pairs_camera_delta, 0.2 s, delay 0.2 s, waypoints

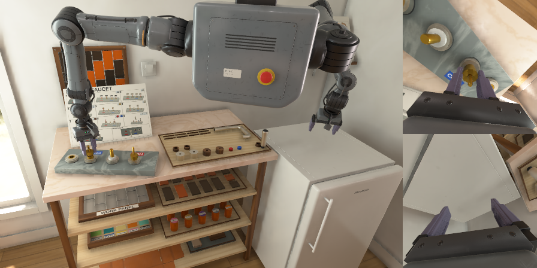R 570 -23 1293, 7 56 83, -97 -15 18, 94. L -506 76 1237, -4 88 48, -80 26 -54, 34. Base. Camera 766, 4 -88 -48

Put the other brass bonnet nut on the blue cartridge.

R: position x=+0 y=+0 z=+0 | L: position x=-1 y=+8 z=+5 rotation rx=+0.0 ry=+0.3 rz=+0.5 grip=-10 | base forward=+0 left=+0 turn_left=+0.0
